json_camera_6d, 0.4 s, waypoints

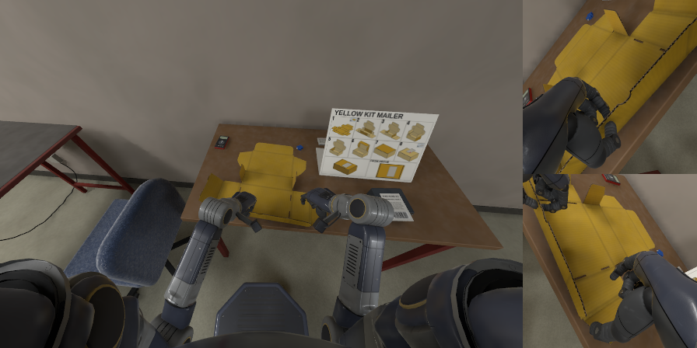R 171 132 604, -2 61 79, -45 -71 54, 47, tips 15 4 124, 15 89 124, 6 44 75, -10 40 66, -21 39 59. L -48 151 669, 1 61 79, -46 70 -54, 0, tips 18 -38 105, 19 -54 107, 6 -45 63, -10 -42 56, -22 -41 51. Base. Head 0 52. Camera 664, 0 -62 -78
{"right": {"position": [0.171, 0.132, 0.604], "rotation": [-0.895, 0.344, -0.285, -0.446, -0.710, 0.544], "gripper": 0.047, "thumb": [0.015, 0.004, 0.124], "index": [0.015, 0.089, 0.124], "middle": [0.006, 0.044, 0.075], "ring": [-0.010, 0.040, 0.066], "little": [-0.021, 0.039, 0.059]}, "left": {"position": [-0.048, 0.151, 0.669], "rotation": [0.886, 0.364, -0.288, -0.464, 0.703, -0.540], "gripper": 0.000, "thumb": [0.018, -0.038, 0.105], "index": [0.019, -0.054, 0.107], "middle": [0.006, -0.045, 0.063], "ring": [-0.010, -0.042, 0.056], "little": [-0.022, -0.041, 0.051]}, "base": [0.000, 0.000, 0.000], "head": [-0.001, 0.899]}

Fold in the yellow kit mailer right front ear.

{"right": {"position": [0.186, 0.166, 0.584], "rotation": [-0.938, 0.268, -0.219, -0.346, -0.731, 0.588], "gripper": 0.048, "thumb": [0.015, 0.004, 0.123], "index": [0.015, 0.089, 0.124], "middle": [0.006, 0.044, 0.075], "ring": [-0.010, 0.040, 0.066], "little": [-0.021, 0.039, 0.058]}, "left": {"position": [-0.048, 0.153, 0.670], "rotation": [0.883, 0.369, -0.291, -0.470, 0.695, -0.544], "gripper": 0.000, "thumb": [0.020, -0.054, 0.094], "index": [0.023, -0.037, 0.096], "middle": [0.006, -0.045, 0.063], "ring": [-0.010, -0.042, 0.056], "little": [-0.021, -0.040, 0.052]}, "base": [0.000, 0.000, 0.000], "head": [-0.001, 0.899]}
